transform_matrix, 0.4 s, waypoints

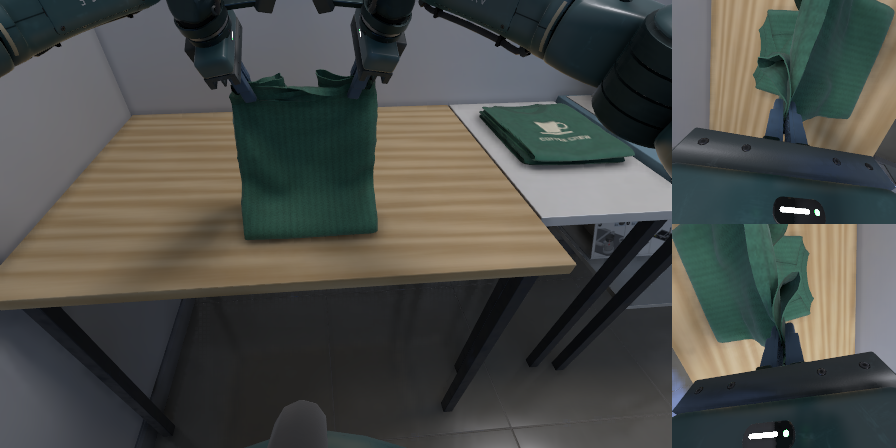R 696 -91 251, 46 21 -86, 88 2 47, 6. L 696 90 250, 45 -23 -86, -89 1 -46, 5. Base. Head -5 42. Camera 113 -7 462, 74 -7 -67, -9 -100 0
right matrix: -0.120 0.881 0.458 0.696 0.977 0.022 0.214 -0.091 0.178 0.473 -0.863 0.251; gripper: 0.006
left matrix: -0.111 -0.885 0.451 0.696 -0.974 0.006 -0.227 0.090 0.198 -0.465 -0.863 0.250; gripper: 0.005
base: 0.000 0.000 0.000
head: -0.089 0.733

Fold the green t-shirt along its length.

right matrix: -0.121 0.880 0.459 0.694 0.977 0.022 0.214 -0.091 0.178 0.474 -0.862 0.251; gripper: 0.005
left matrix: -0.111 -0.885 0.453 0.695 -0.974 0.006 -0.227 0.090 0.198 -0.466 -0.862 0.251; gripper: 0.002
